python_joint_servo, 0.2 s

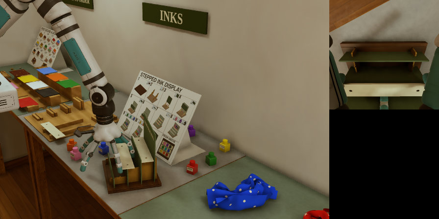R joints 47 40 114 3 24 -65, 391 -350 940, 4 -2 -100, 96 26 4, 158, tips 0 -118 127, 112 -36 129, 54 72 147, -49 68 146, -86 -29 147. Torso joints 823. Base. Camera -112 -1412 1617, 53 75 -38, 82 -57 0
arm.servo_j([0.824, 0.693, 1.987, 0.050, 0.422, -1.133])
arm.gripper.move(0.158)
arm.move_thumb(0.000, -0.118, 0.127)
arm.move_index(0.112, -0.036, 0.129)
arm.move_middle(0.054, 0.072, 0.147)
arm.move_ring(-0.049, 0.068, 0.146)
arm.move_little(-0.086, -0.029, 0.147)
torso.move(0.823)
base.move(0.000, 0.000, 0.000)

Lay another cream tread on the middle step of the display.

arm.servo_j([0.822, 0.699, 1.983, 0.049, 0.421, -1.130])
arm.move_index(0.111, -0.037, 0.129)
arm.move_middle(0.053, 0.073, 0.147)
arm.move_ring(-0.049, 0.067, 0.146)
arm.move_little(-0.087, -0.029, 0.147)
